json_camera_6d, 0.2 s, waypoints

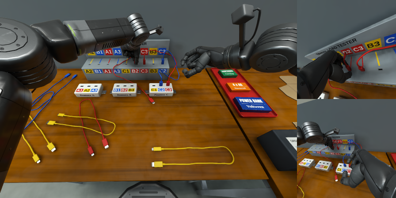R 116 -104 393, -70 43 57, 5 -76 64, 15, tips 17 26 106, 17 68 107, 6 43 74, -10 40 66, -21 39 60. L -73 -205 587, 0 57 83, 44 74 -51, 8, tips 16 -30 124, 15 -63 125, 6 -44 74, -10 -40 65, -22 -40 57. Base. Head 0 36. Camera 424, 0 -64 -76
{"right": {"position": [0.116, -0.104, 0.393], "rotation": [-0.708, -0.482, -0.516, 0.053, -0.765, 0.642], "gripper": 0.015, "thumb": [0.017, 0.026, 0.106], "index": [0.017, 0.068, 0.107], "middle": [0.006, 0.043, 0.074], "ring": [-0.010, 0.040, 0.066], "little": [-0.021, 0.039, 0.060]}, "left": {"position": [-0.073, -0.205, 0.587], "rotation": [0.897, -0.363, 0.253, 0.443, 0.741, -0.505], "gripper": 0.008, "thumb": [0.016, -0.030, 0.124], "index": [0.015, -0.063, 0.125], "middle": [0.006, -0.044, 0.074], "ring": [-0.010, -0.040, 0.065], "little": [-0.022, -0.040, 0.057]}, "base": [0.000, 0.000, 0.000], "head": [0.000, 0.627]}

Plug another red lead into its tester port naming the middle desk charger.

{"right": {"position": [0.117, -0.104, 0.393], "rotation": [-0.709, -0.486, -0.511, 0.061, -0.764, 0.642], "gripper": 0.016, "thumb": [0.017, 0.025, 0.106], "index": [0.017, 0.069, 0.108], "middle": [0.006, 0.043, 0.075], "ring": [-0.010, 0.040, 0.066], "little": [-0.021, 0.039, 0.059]}, "left": {"position": [-0.073, -0.205, 0.587], "rotation": [0.897, -0.365, 0.250, 0.443, 0.734, -0.516], "gripper": 0.007, "thumb": [0.015, -0.031, 0.125], "index": [0.015, -0.063, 0.126], "middle": [0.006, -0.044, 0.074], "ring": [-0.010, -0.040, 0.066], "little": [-0.022, -0.040, 0.059]}, "base": [0.000, -0.001, 0.000], "head": [-0.003, 0.627]}
